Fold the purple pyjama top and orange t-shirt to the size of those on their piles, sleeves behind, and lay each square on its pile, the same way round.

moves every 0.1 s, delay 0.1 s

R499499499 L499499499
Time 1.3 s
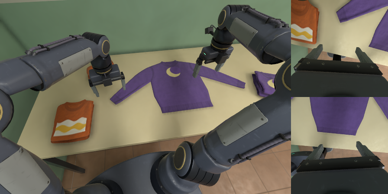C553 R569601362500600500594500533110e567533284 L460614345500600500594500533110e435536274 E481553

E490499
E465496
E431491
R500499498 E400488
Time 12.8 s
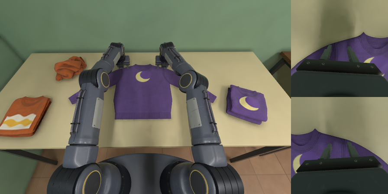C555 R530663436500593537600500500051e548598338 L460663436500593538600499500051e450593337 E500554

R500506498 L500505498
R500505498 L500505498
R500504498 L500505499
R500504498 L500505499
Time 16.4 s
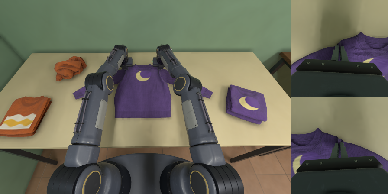C554 R526667437500593538600500500006e543602339 L464667438500592538600500501006e453597339 E500554

R498504498
L501505498
hold
hold
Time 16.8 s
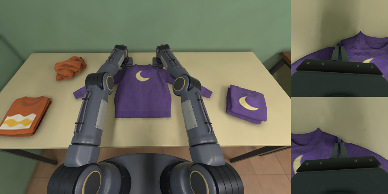C554 R526667437500593538600500500006e543603339 L464667438500592538600500501006e454598339 E500554

R498495497501500501500 L501496497500501500500
R498486497502500501500 L501487496502501500500
R500472496504500500495 L500472496504500500495
R500462495505500500500 L500461496504500500500
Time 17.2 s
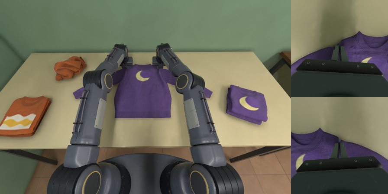C555 R525662436500592540600500500006e546595337 L464662436500591540600500500005e452590336 E500554

R500457496505500500500 L500458496504501500500
R500458496505500500500 L499459496505501500500
R500459496505500500500 L499459496506500500500
R500459496506500500500 L500459495506500500500
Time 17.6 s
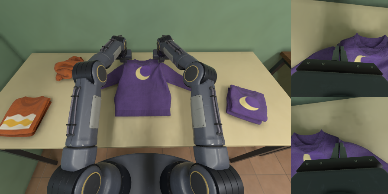C555 R525644435500588547600500500003e550580333 L464644435501588547600500499003e451576332 E500554

R500459496506500500500 L500459496506500500500
R500460496506500500500 L500460496506500500500
R500460496506500500500 L499460496506500500500
R500460496506500500500 L500460496506500500500
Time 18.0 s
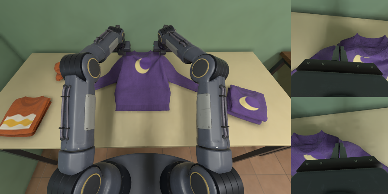C555 R525627434500584555600500500003e551569328 L464627434501584555600500499003e450565326 E500554

R501459496506500500500 L500460496506500500500
R500460496506500500500 L500460496506500500500
R500460496507500500500 L500460495506500500500
R500461495507500500500e505486490 L500460495506500500500
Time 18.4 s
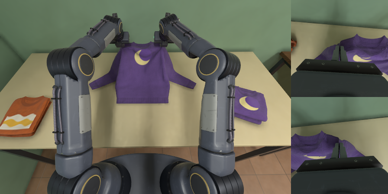C555 R525610433500578562600500500003e553560322 L464611433501579562600500499003e449556319 E500554

R501460495506500500500 L500459496507500500500
R501460495506500500500 L500460496507500500500
R500459496506500500500 L500460495506500500500
R500459495507500500500 L500459495506500500500
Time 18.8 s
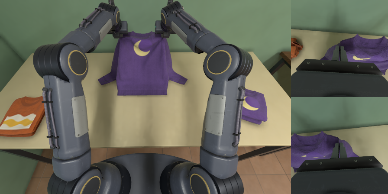C555 R525593431500572569600500500003e554555317 L464594432501572569600500499003e448550314 E500554

R501459495507500500500 L499459496506500500500
R500459495507500500500 L500459496507500500500
R500460495506500500500 L500459495507499500500
R501460495506500500500 L500460495506499500500
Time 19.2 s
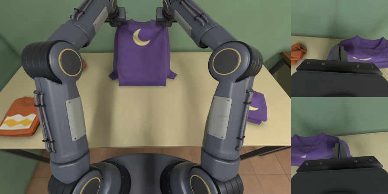C554 R526577430500565576600500500003e554550313 L464577430501566575600500500003e448546309 E500554

R500459495506500500500 L500459495506500500500
R501460495507500500500 L500461495506500500500
R500468495506500500500 L500468496505500500500
R500477496504500500500 L500476496504500500500
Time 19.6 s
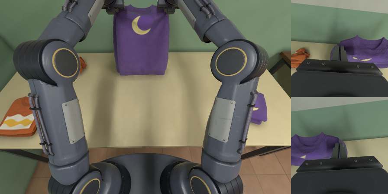C554 R526561428500559581600500500003e553547310 L464561429501560580600499500003e448544307 E500554

R500488498 L500487498
R500495498
hold
hold
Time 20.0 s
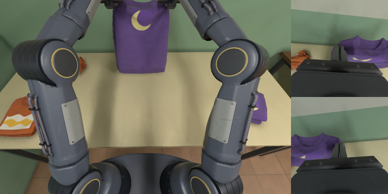C554 R526558428500558582600500500003e553547309 L464558429501558581600499500003e448544306 E500554

hold
hold
L500499497
L500498497
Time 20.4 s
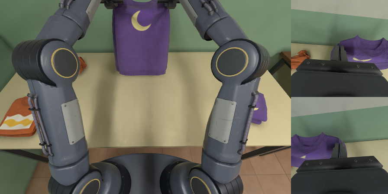C554 R526558428500558582600500500003e553547309 L464558428501558581600499500003e448544306 E500554

hold
hold
hold
hold
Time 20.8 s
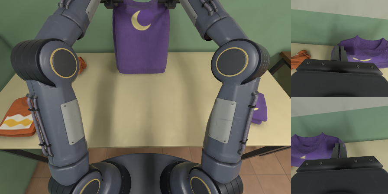C554 R526558428500558582600500500003e553547309 L464558428501558581600499500003e448543306 E500554

hold
hold
hold
R500499499
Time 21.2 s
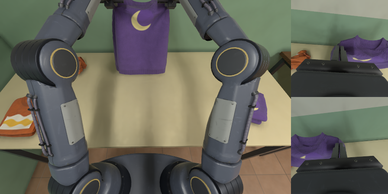C554 R526558428500558582600500500003e553547309 L464558428501558581600499500003e448543306 E500554

hold
hold
hold
hold
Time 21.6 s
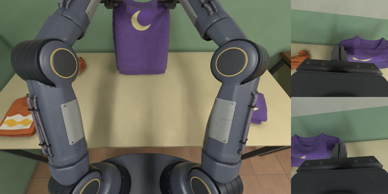C554 R526558428500558582600500500003e553547310 L464558428501558581600499500003e448543306 E500554

hold
hold
hold
hold
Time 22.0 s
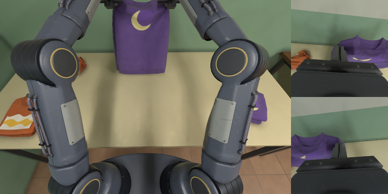C554 R526558428500558582600500500003e553547310 L464558428501558581600499500003e448543306 E500554

hold
hold
hold
hold
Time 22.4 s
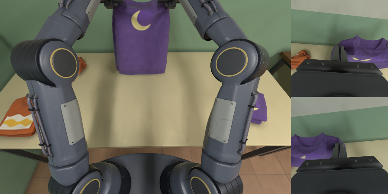C554 R526558428500558582600500500003e553547310 L464558428501558581600499500003e448543306 E500554

hold
hold
R500501509 L500502508501500501500
R500505518 L500505518
R500512520 L500511520
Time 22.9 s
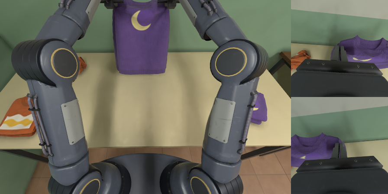C554 R526558431499558582600501500003e550550314 L464558431500558582600500500003e449547310 E500554

R500515511500501499500 L500514511
R500516491499501499500 L500517491499500500500
R500520474497500500500 L500520474498500500500
R501522465496500500500 L500522464497500500500
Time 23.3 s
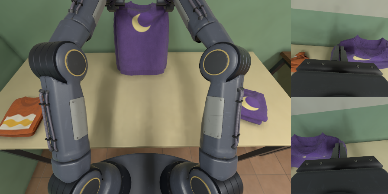C555 R525565432501559581600500499003e553548311 L464566432500559581600500500003e448544306 E500554

R501526465496500500500 L500525464496500500500
R500526468495500500500e516487480 L500526468494500500500
R500525470494500500500 L500525471494500500500
R500524471494500500500 L501524471494500500500
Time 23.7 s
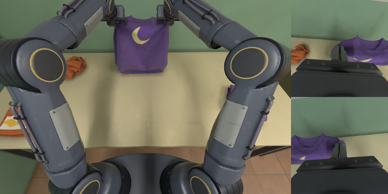C554 R526576419501563577600500499003e559541302 L464576419500563577600500499003e444537296 E500554

R500525470494500500500 L500525470494500501500
R500524471494500500500 L500525471493500500500
R500525472493500500500 L500525472494500500500
R500525472493500500500 L499525472494500500500
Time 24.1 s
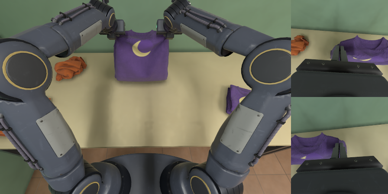C554 R526587407500570572600500499003e562538295 L464587407500570571600500499003e442534289 E500554

R500525472494500500500 L500525472494500500500
R500525472494500500500 L500525472494500500500
R500524472494500500500 L500524472494500500500
R500525472494500500500 L500524472494500500500
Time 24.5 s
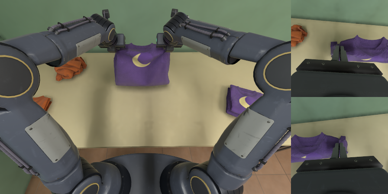C554 R525599394500577564600500499003e564536291 L464599394500576565600500499003e440532284 E500554

R500525471494500500500 L500525472494499500500
R500525472494500500500 L500525472494500500500
R500524472494500500500 L500525472494500500500
R500525471494500500500 L499526471494500500500
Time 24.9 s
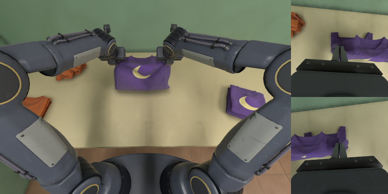C554 R525610383500582557600500499003e566535287 L464610383500582558600500500003e439531281 E500554

R500525472494500500500 L500525472494500500500
R500525471494500500500 L500525471494500500500
R500525471494500500500 L500525471493500500500
R500525471493500500500 L500524471493500500500
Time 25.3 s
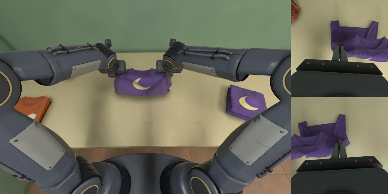C554 R525621371500586550600500499003e566534285 L464621371500586550600500500003e438531279 E500554

R500524472493500500500 L500524472493500500500
R500525471493500500500 L500526471493500500500
R500525472493500500500 L500525472493500500500
R500526471493500500500 L500526471493500500500
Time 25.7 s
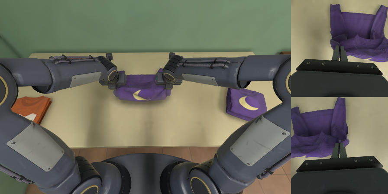C554 R525630361500590543600500499003e566534285 L464631361500590543600500500003e438531279 E500554

R500526472493500500500 L500526472493500500500
R499525472493500500500 L500525472493500501500
R500525472493500500500 L500525472493500500500
R500524472493500500500 L500525472494500500500
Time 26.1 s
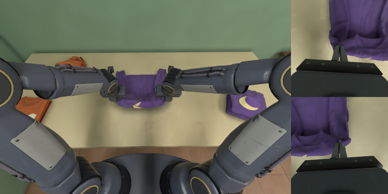C554 R525642349500594533600500499003e565534287 L464642349500594533600501500003e439531281 E500554

R500524471493500500500 L499524471494500500500
R500524470493500500500 L500523470493500500500
R500523470494500500500 L500523470493500500500
R500521470494500500500e497504510 L500522471493500500500
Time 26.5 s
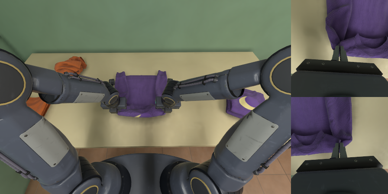C554 R525652337500597524600500499003e563535290 L463652337500597524600500500003e442532284 E500554

R500521469493500500500 L500521470493500500500
R500520469493500500500 L500519469493500500500
R500518468493500500500 L500518468493500500500
R500513473494500500500 L500513472494500500500
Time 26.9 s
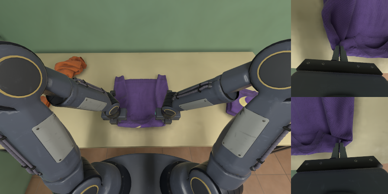C554 R525662323500599513600500499003e560537294 L463662323500599513600501500003e445533288 E500554

R500509480496500500500 L500509479496500500500
R500504489498500500500 L500504489498500500500
hold
R500500499 L500500499
